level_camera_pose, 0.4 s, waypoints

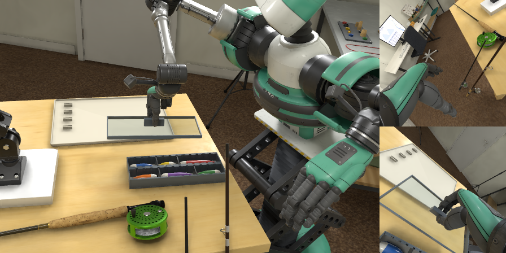R -54 586 997, -1 100 1, -27 -1 96, 7, tips 16 34 124, 23 57 125, 5 55 126, -10 43 56, -22 42 51. L 258 461 524, 1 100 -1, 88 -1 48, 96, tips 15 12 123, 21 -106 124, 4 -106 125, -13 -107 122, -28 -104 102. Base. Camera 1428, 4 52 86, 100 -9 0
R486646499499600501473499596007t500500500i500500500m500500500r500500500l500500500 L565615381501600499588499548096t500500500i500500500m500500500r500500500l500500500 B500500500

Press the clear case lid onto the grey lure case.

R500649477499600501475499597000t502521492i498490496m501489494l501499500
